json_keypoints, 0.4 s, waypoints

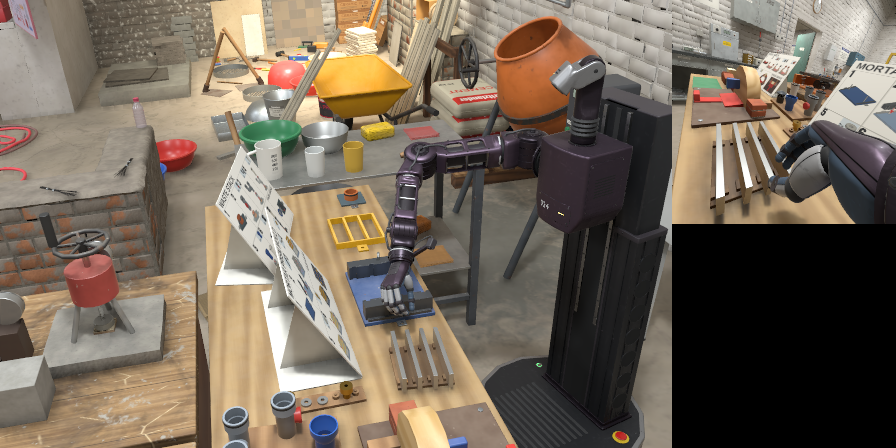R 585 41 95, -7 51 -86, 90 41 17, 17, tips 12 24 104, 18 54 105, 4 54 105, -11 55 102, -23 57 92. Base. Camera 1220 1140 1031, -34 -81 -48, -91 41 -6
{"arm": {"points": [593.9, -19.9, 198.3, 568.9, 33.3, 92.1, 602.0, 48.5, 98.3], "thumb": [12.3, 24.2, 104.2], "index": [17.7, 54.2, 105.2], "middle": [3.7, 53.5, 105.1], "ring": [-10.9, 54.8, 102.0], "little": [-23.0, 56.6, 92.0]}, "base": [0.0, 0.0, 0.000]}

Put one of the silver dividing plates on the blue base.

{"arm": {"points": [622.3, 12.9, 184.3, 612.5, 91.3, 92.1, 649.4, 90.9, 95.3], "thumb": [12.1, 24.2, 105.0], "index": [17.7, 53.9, 105.6], "middle": [3.7, 53.7, 105.1], "ring": [-10.9, 55.2, 102.1], "little": [-23.0, 56.4, 91.9]}}
